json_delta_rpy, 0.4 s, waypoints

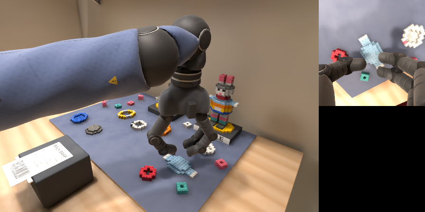R 721 -438 62, 3 1 -100, 81 -58 2, 20, tips 0 -22 159, 15 21 161, -15 20 160. Base. Camera 417 -638 356, 67 60 -43, 68 -74 2

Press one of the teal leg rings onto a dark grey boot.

{"arm": {"position": {"x": -49.9, "y": -44.9, "z": -16.9}, "rotation": {"roll": -0.5, "pitch": 1.6, "yaw": -8.8}, "thumb": {"thumb_x": 0.0, "thumb_y": -0.4, "thumb_z": -0.8}, "index": {"index_x": 0.0, "index_y": -0.2, "index_z": 0.0}, "middle": {"middle_x": 0.0, "middle_y": -0.3, "middle_z": 0.4}}, "base": {"forward": 0.0, "left": 0.1, "turn_left": 0.0}}
